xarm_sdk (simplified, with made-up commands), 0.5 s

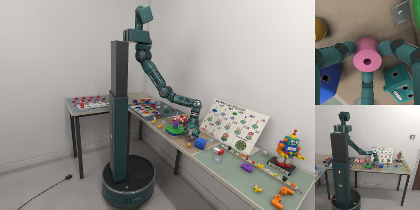R 307 -453 830, 0 0 -100, 73 68 0, 37, tips 0 -26 152, 22 13 152, -24 14 152. Base. Camera -388 -1226 1391, 44 84 -32, 90 -43 9
arm.set_servo_cartesian([307.3, -453.0, 830.4, -179.9, 0.0, 132.8])
arm.set_gripper_position(211)
arm.move_thumb(0.0, -26.1, 152.1)
arm.move_index(22.4, 12.9, 152.0)
arm.move_middle(-24.1, 13.9, 152.1)
base.move(0.0, 0.0, 0.0)

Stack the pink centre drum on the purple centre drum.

arm.set_servo_cartesian([310.3, -447.7, 867.4, -179.9, 0.2, 133.2])
arm.set_gripper_position(95)
arm.move_thumb(0.0, -6.1, 143.5)
arm.move_index(-2.4, -1.5, 138.4)
arm.move_middle(0.9, -0.7, 138.6)
base.move(-0.1, 0.0, 0.0)
